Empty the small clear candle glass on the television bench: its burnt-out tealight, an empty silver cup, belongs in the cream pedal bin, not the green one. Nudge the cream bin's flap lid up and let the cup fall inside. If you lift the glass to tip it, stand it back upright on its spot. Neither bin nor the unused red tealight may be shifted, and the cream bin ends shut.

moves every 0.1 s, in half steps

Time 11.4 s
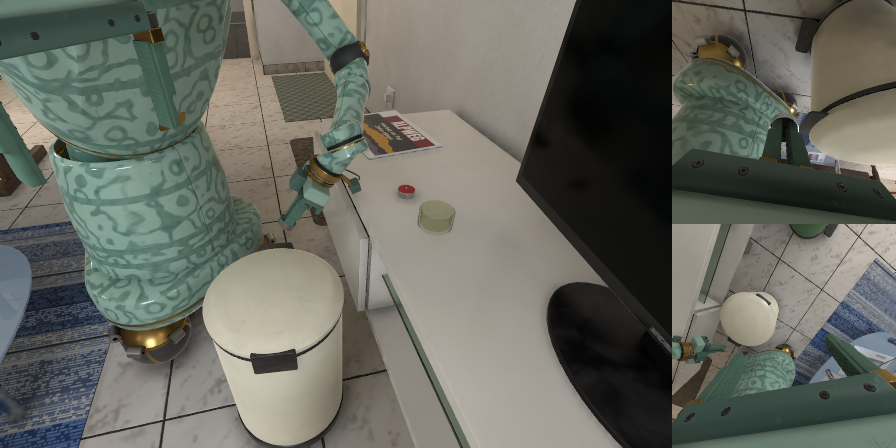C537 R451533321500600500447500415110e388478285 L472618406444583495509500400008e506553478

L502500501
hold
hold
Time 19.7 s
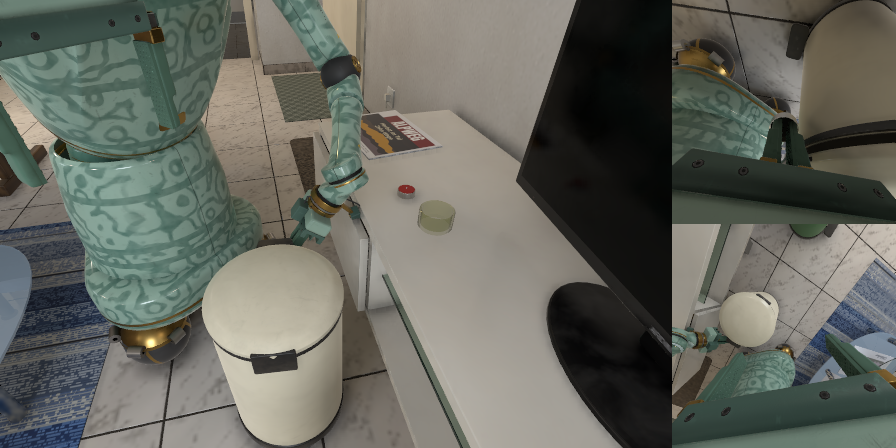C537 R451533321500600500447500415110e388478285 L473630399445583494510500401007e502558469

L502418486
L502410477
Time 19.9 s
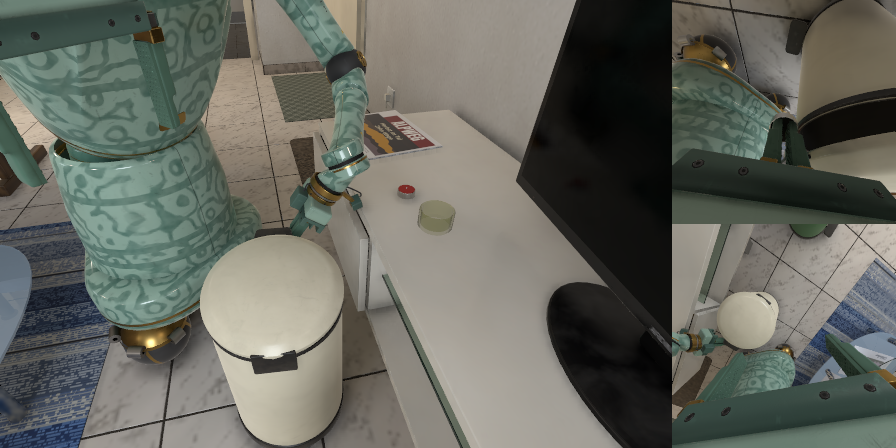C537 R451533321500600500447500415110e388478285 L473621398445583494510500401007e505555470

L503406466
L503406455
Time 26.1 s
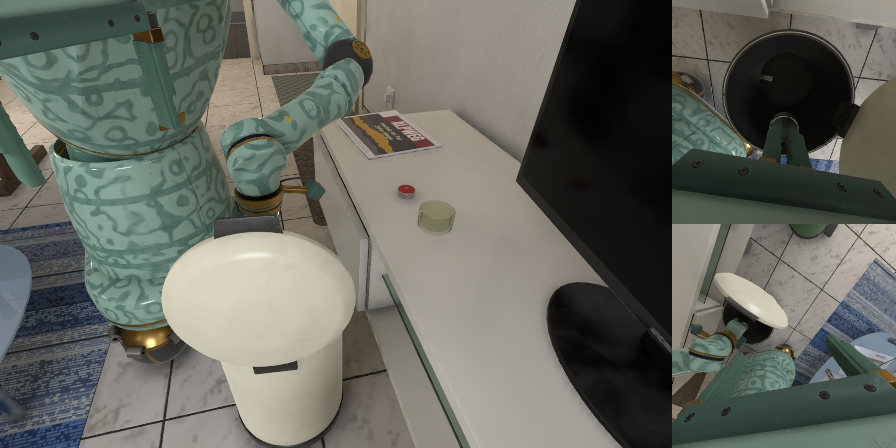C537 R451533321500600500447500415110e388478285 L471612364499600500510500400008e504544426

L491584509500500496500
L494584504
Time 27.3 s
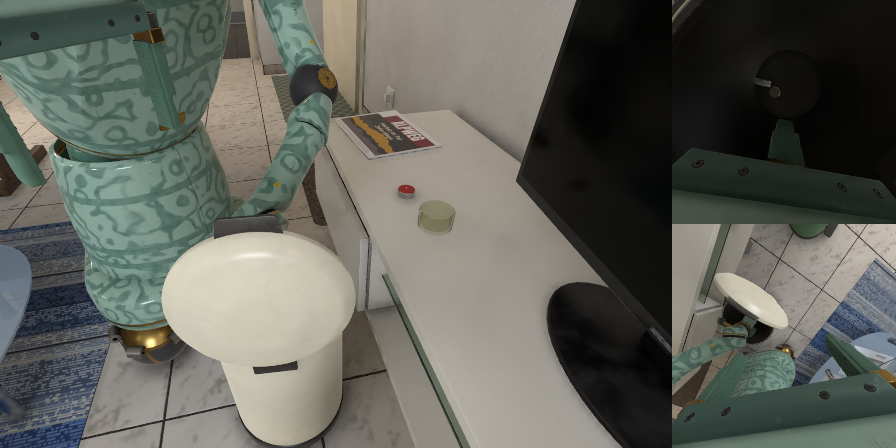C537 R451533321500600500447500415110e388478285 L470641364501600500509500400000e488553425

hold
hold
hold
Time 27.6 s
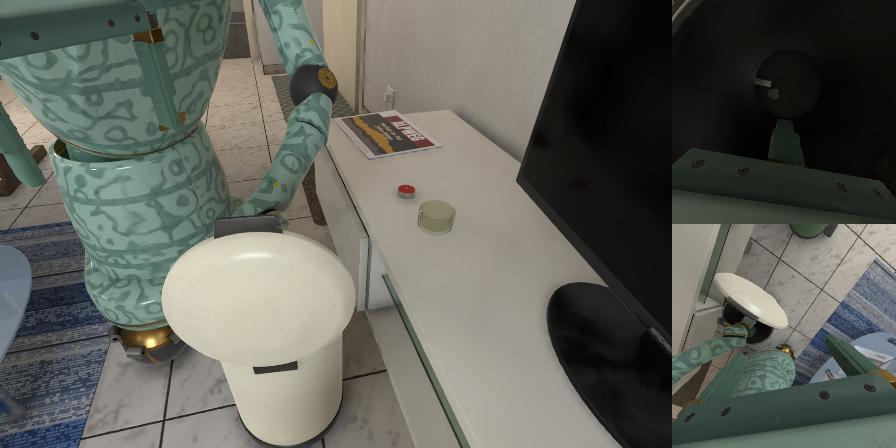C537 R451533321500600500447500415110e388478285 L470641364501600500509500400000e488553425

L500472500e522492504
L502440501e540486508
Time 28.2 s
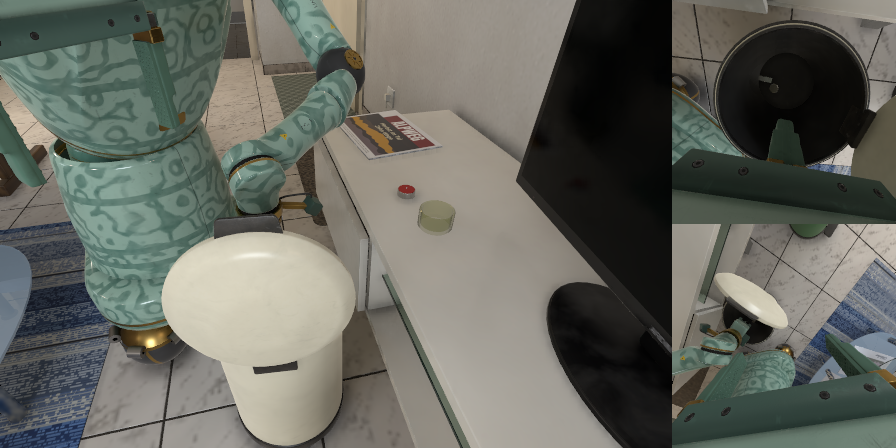C537 R451533321500600500447500415110e388478285 L471615364499600499509499400000e501547427

L514390484498504514500
L519392478497508525511
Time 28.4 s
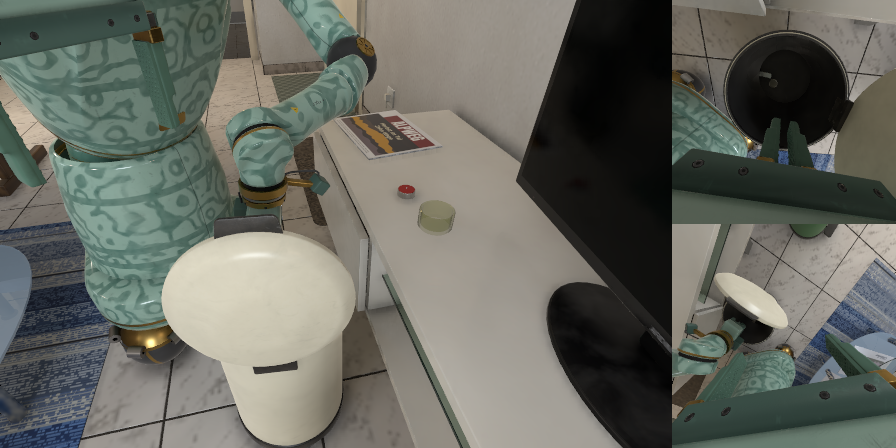C537 R451533321500600500447500415110e388478285 L472603362493600498508498400023e506543427

L522394473496510531500
L524394472494512532511
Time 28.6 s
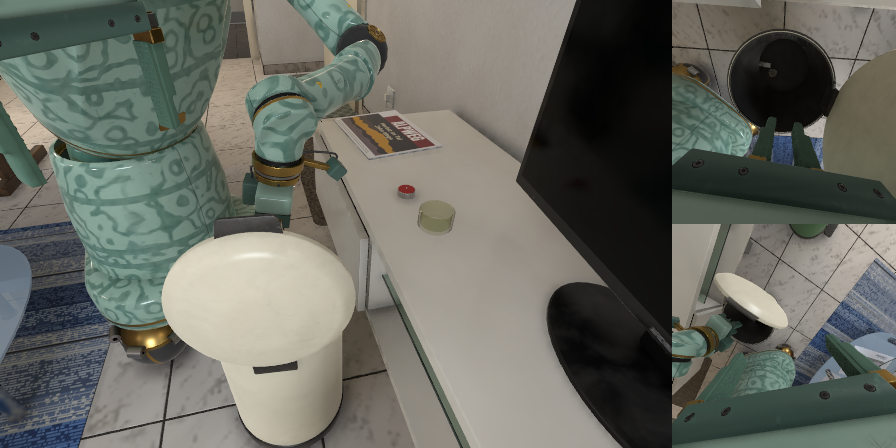C537 R451533321500600500447500415110e388478285 L475592359481598497504497400034e510538427

L525392470494512532500
L525392470494510532511
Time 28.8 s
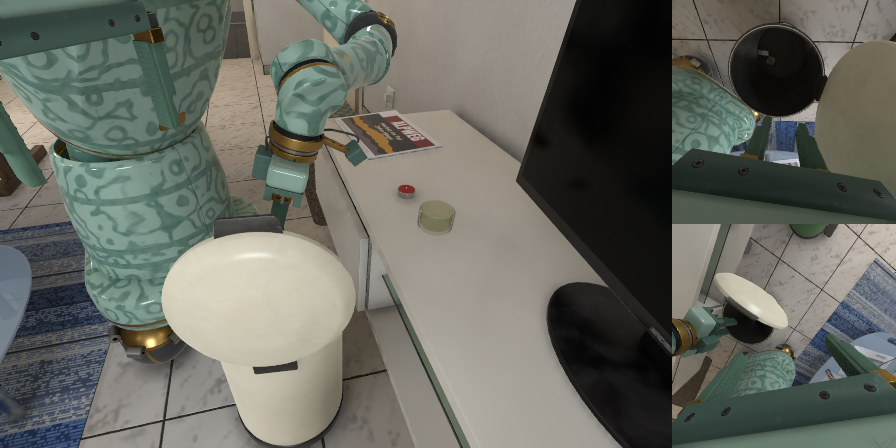C537 R451533321500600500447500415110e388478285 L477581356470595495500495400045e514534427

L525394470494510532500
L526394468494512532511
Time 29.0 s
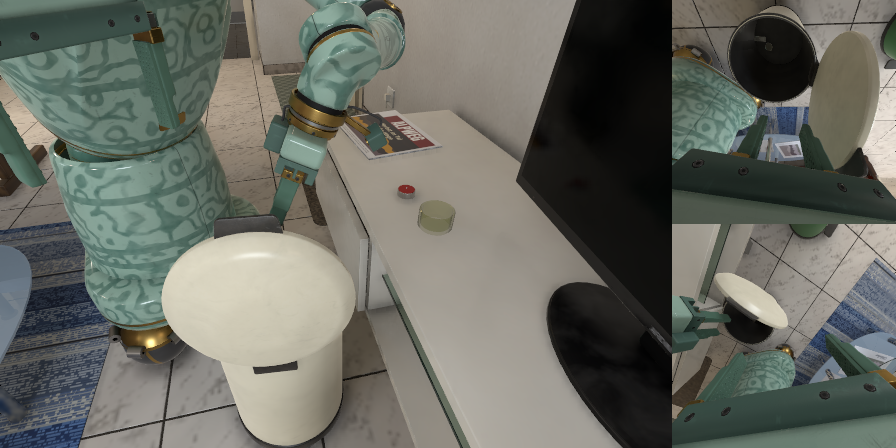C537 R451533321500600500447500415110e388478285 L480569353459591494497492400056e517529426

L523400460495512531500
L519412449495510529500e491458454
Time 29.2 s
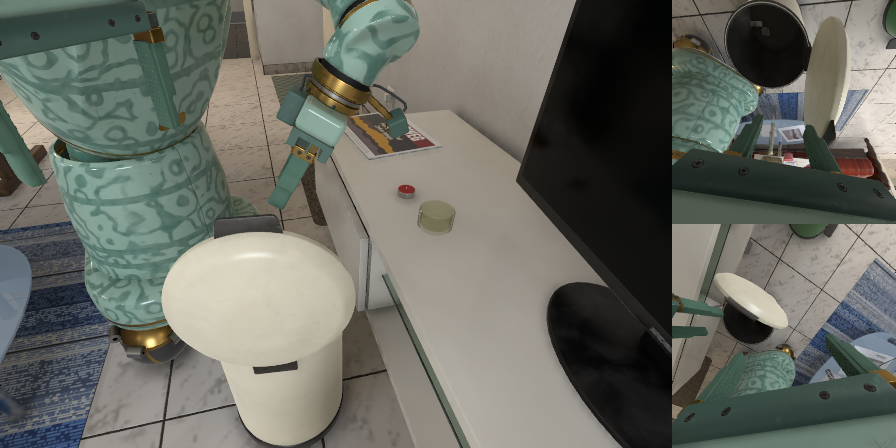C537 R451533321500600500447500415110e388478285 L483559348449586495494490401056e518523423

L515442434498504519500e470462437
L509478425499502506500e452466427
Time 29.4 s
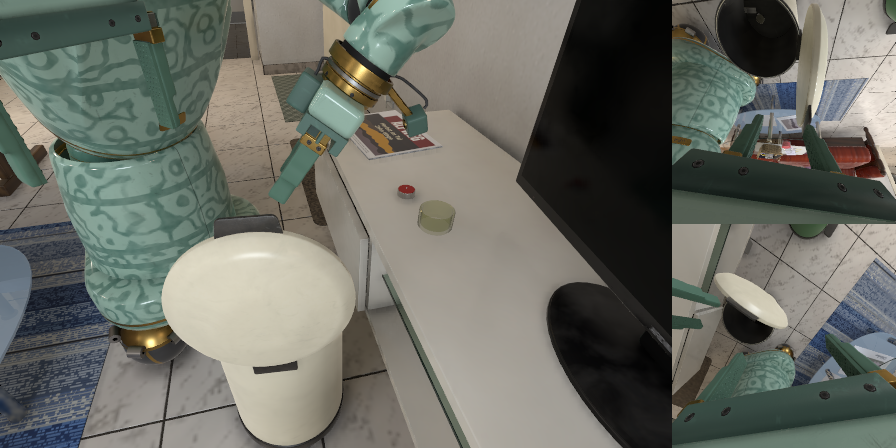C537 R451533321500600500447500415110e388478285 L485554340444582495493489401056e515519416

L492510437
L476534458
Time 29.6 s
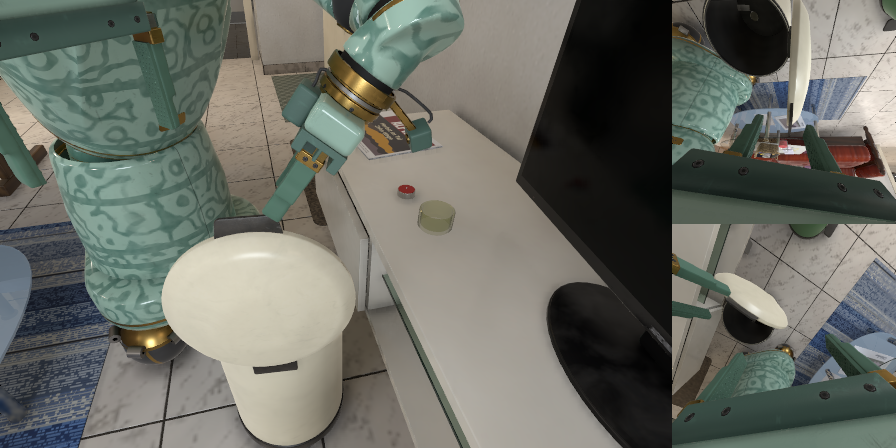C537 R451533321500600500447500415110e388478285 L483556334443582495493489401056e509517409

L470542484496504498500
L471538506492508498500
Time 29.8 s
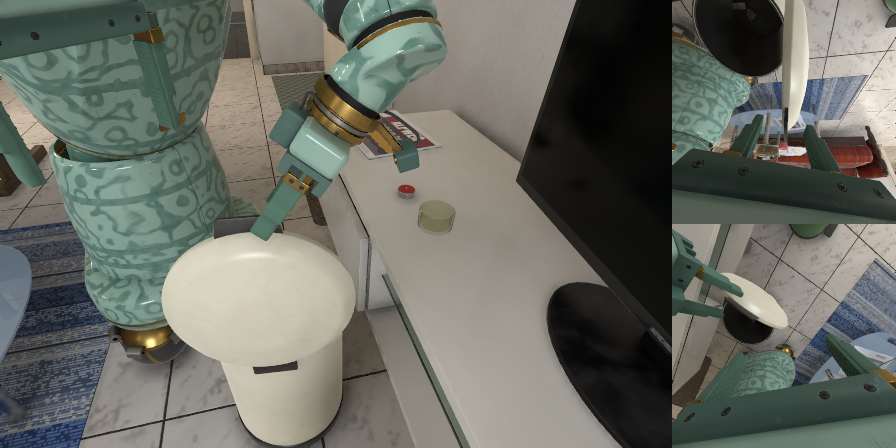C537 R451533321500600500447500415110e388478285 L480560333443582495490488401056e505518407

L479526532484518497500
L484512548479526497500
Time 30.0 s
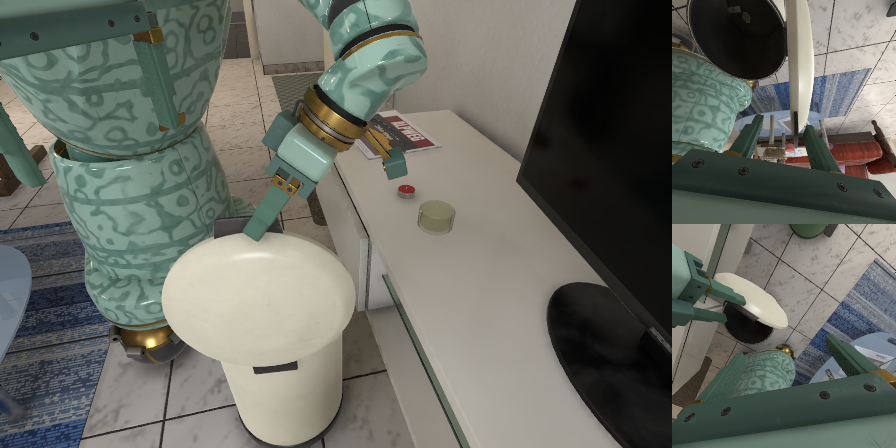C537 R451533321500600500447500415110e388479285 L478563338444583494480480404056e509525413

L488506554478530496500
L488508558477532498500
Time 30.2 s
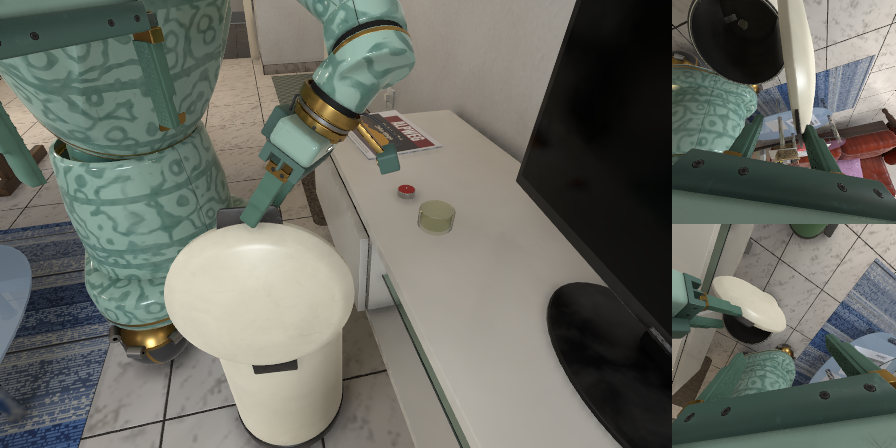C537 R451533321500600500447500415110e388479285 L477564343444583494471474408056e510527416

L488512563478532499500
L488516565478532499500
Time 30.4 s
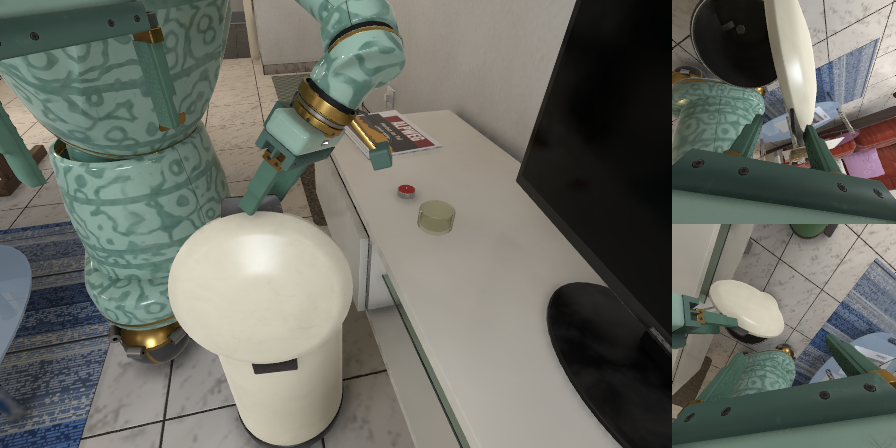C537 R451533321500600500447500415110e387479285 L475565350444583494460467414056e513531422

L488522567479532497500
L489528572479532497500
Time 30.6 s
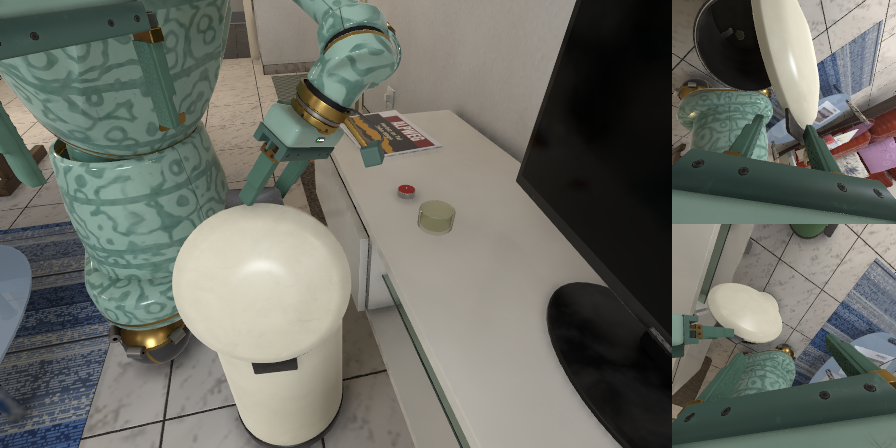C537 R451533321500600500447500415110e388479285 L474568357444583494450461423056e514535428

L487536576479532497500
L489544576479532497500e491550571
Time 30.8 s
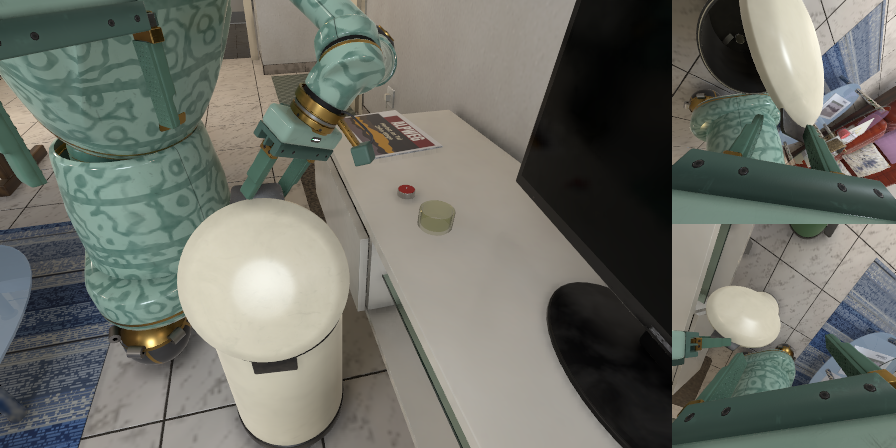C537 R451533321500600500447500415110e388479285 L472572365445583494441455433056e515540436

L487554580480532500500e482554577
L487562580481532498500e476550579
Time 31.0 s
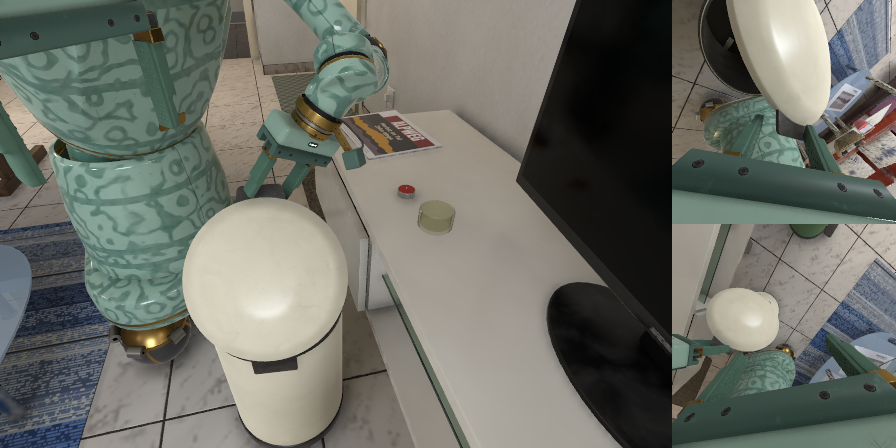C537 R451533321500600500447500415110e388478285 L471578374444583494433451444056e513546444

L489570576481530498500e470546579
L491576571483528499500e465544576
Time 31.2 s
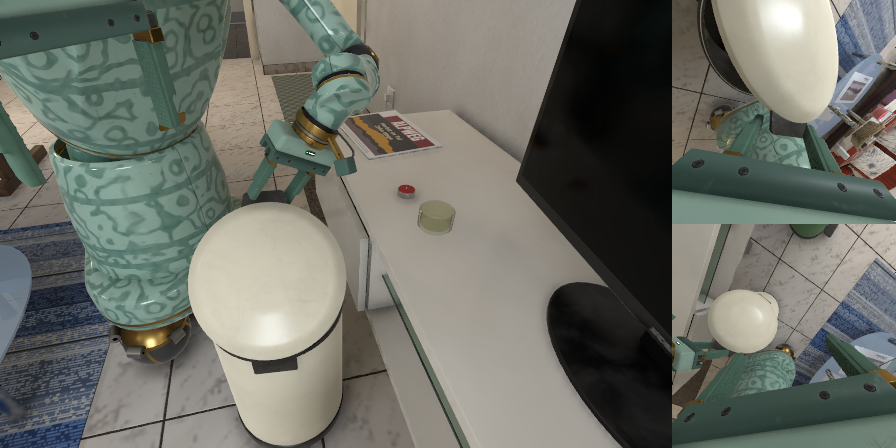C537 R451533321500600500447500415110e387478285 L470586382444583494427448455056e509551453

L492582565484526497500
L491588558484524497500
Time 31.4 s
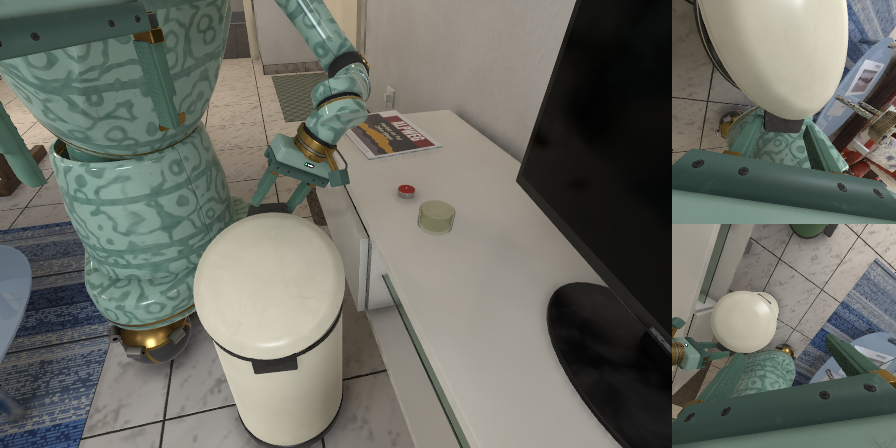C537 R451533321500600500447500415110e388478285 L469595388444583495423446466056e505555461

L490592550486522498500
L491594542487522499500
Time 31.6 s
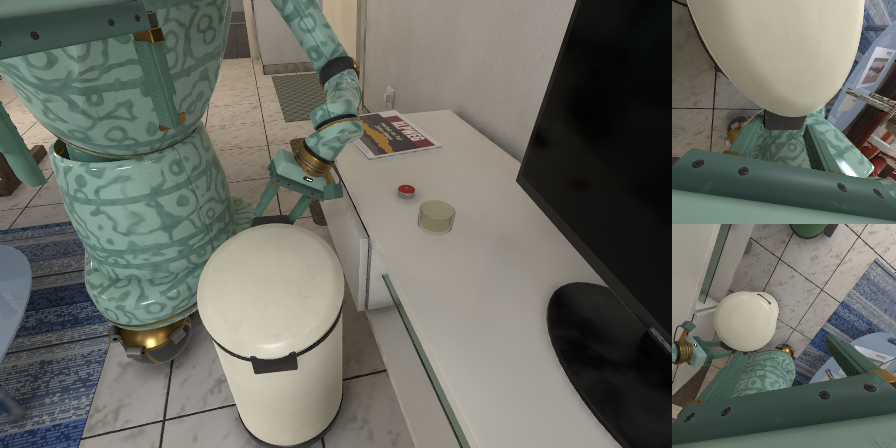C537 R451533321500600500447500415110e388478285 L469606393444583495420445476056e500559467

L494590532487520499500
L495584524487516499500e457520516
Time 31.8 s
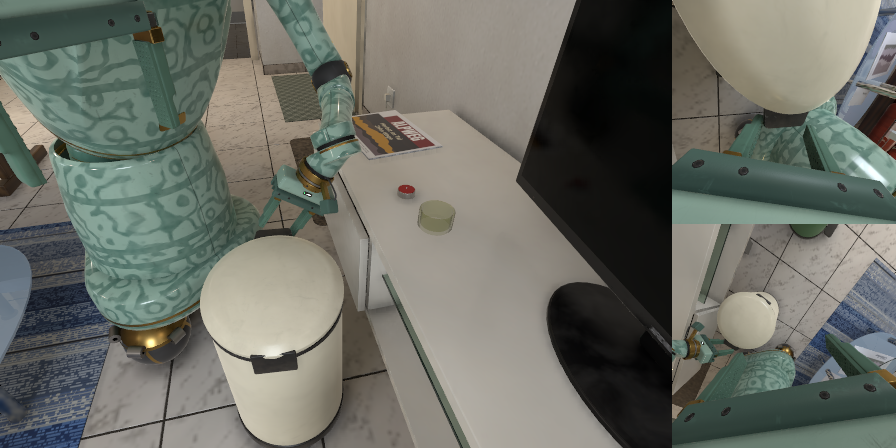C537 R451533321500600500447500415110e388478285 L468615396444583495419444484056e496561470

L497570516491514500500e464516507
L502552514494510499500
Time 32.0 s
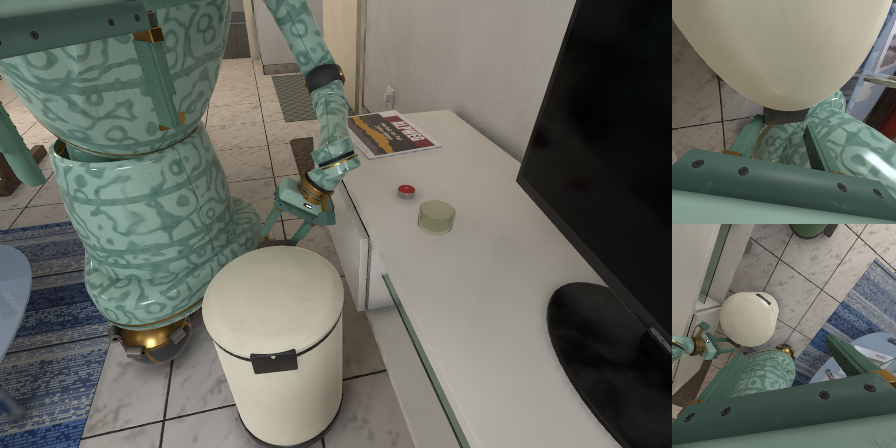C537 R451533321500600500447500415110e388478285 L468623398444582495418443490056e492563471

L516514518496504498500
L528476526498500499515
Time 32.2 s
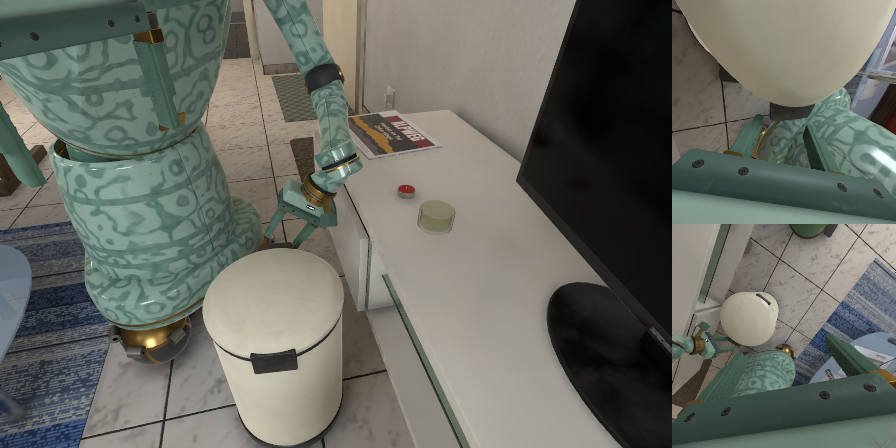C537 R451533321500600500447500415110e388478285 L471623400444583495418444492056e491563472

L529446529
L521430525500500500532
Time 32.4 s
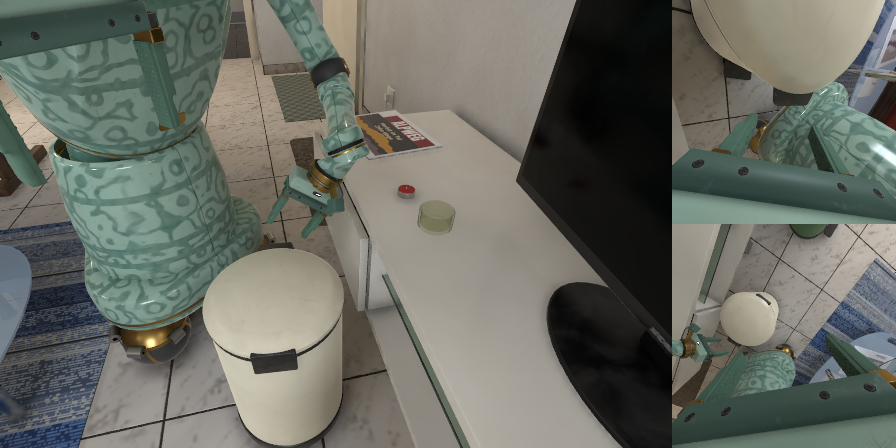C537 R451533321500600500447500415110e388478285 L473616404444583494418444492085e495561476

L514420518
L509416513500500500514
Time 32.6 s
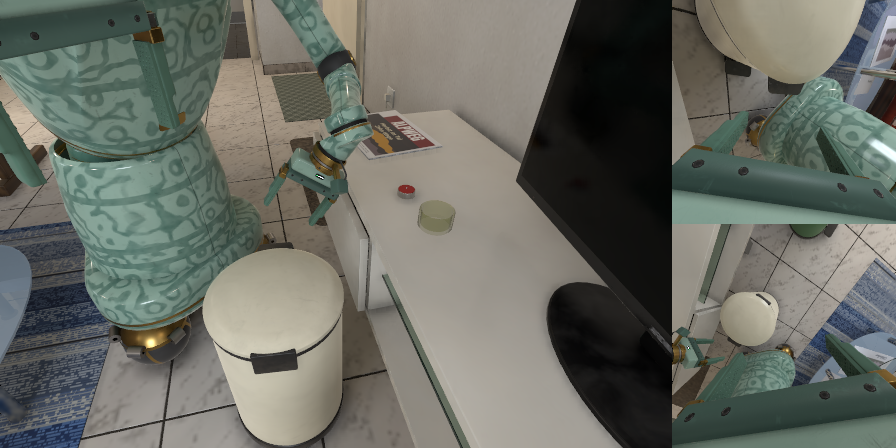C537 R451533321500600500447500415110e388478285 L474608405444583494417444492108e499558480

L506426511
L502444510
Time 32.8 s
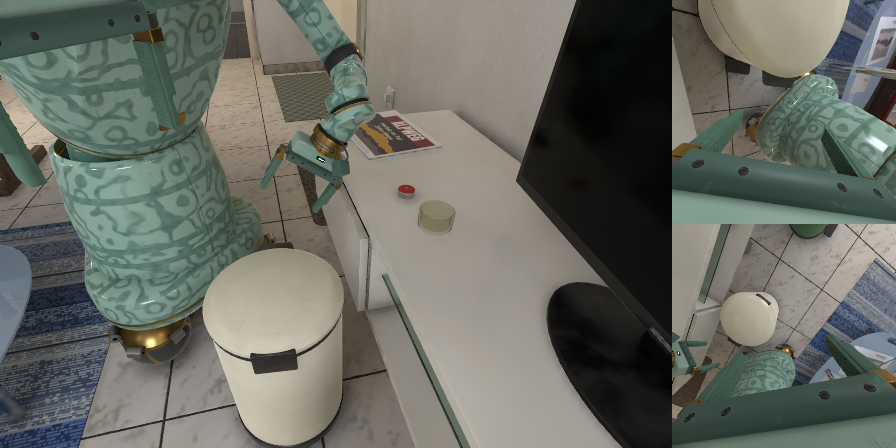C537 R451533321500600500447500415110e388478285 L475600407445583494417444492110e503555482

L500470504
L500488500
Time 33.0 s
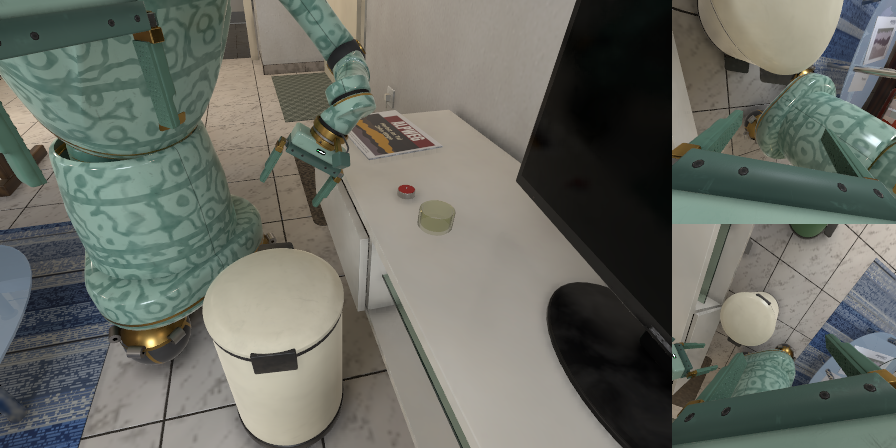C537 R451533321500600500447500415110e388478285 L475598407444583495418444492110e504553482

hold
hold
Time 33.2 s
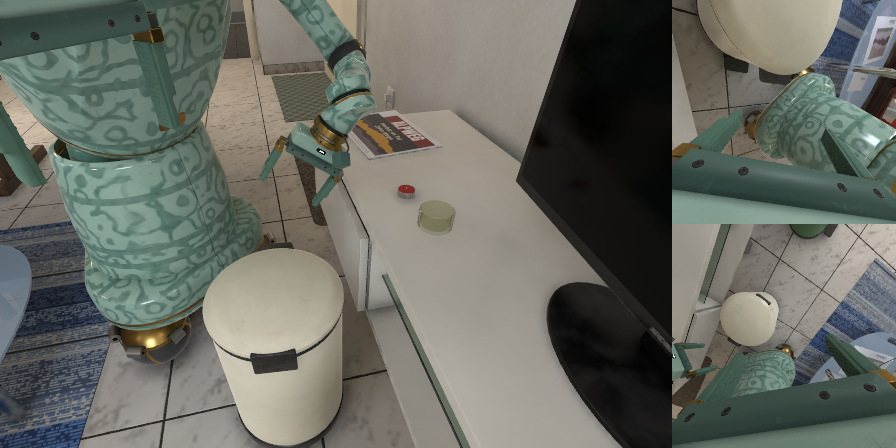C537 R451533321500600500447500415110e388478285 L475598407444583495418444492110e505553482

L500500500
hold
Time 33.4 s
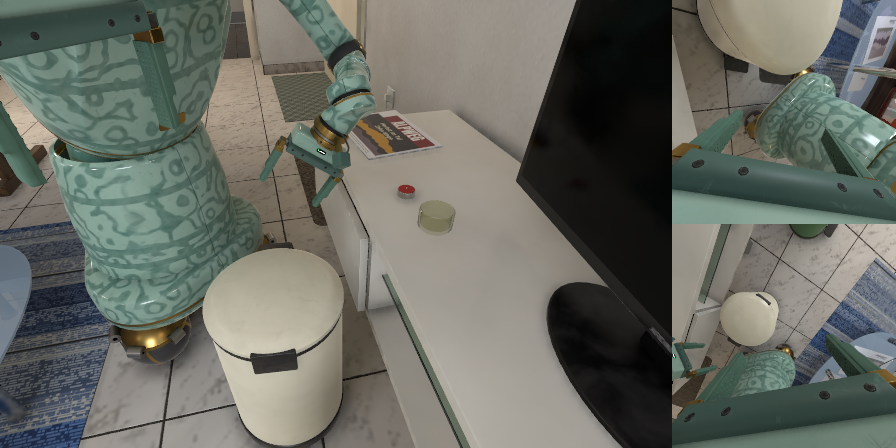C537 R451533321500600500447500415110e388478285 L475598407444583495418444492110e505553482

hold
hold
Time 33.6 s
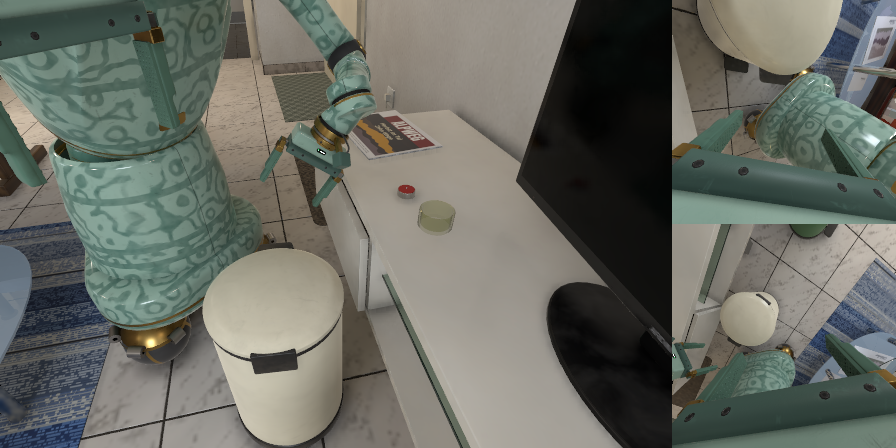C537 R451533321500600500447500415110e388478285 L475598407444583495418444492110e505553482

hold
hold
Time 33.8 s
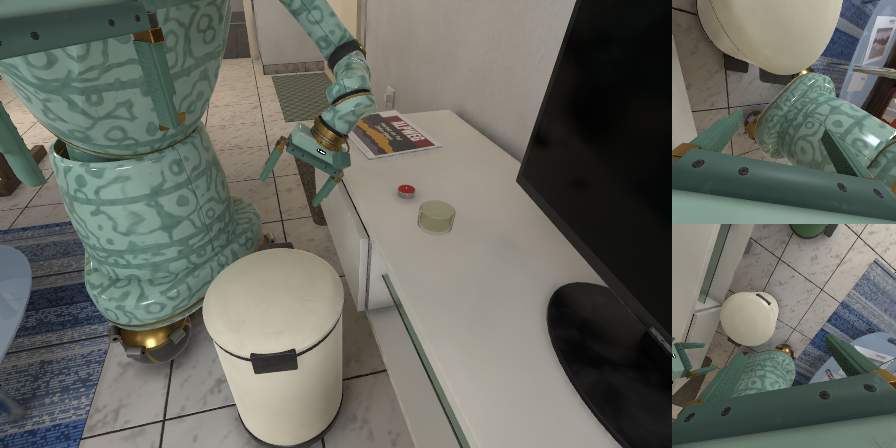C537 R451533321500600500447500415110e388478285 L475598407444583495418444492110e505553482

done
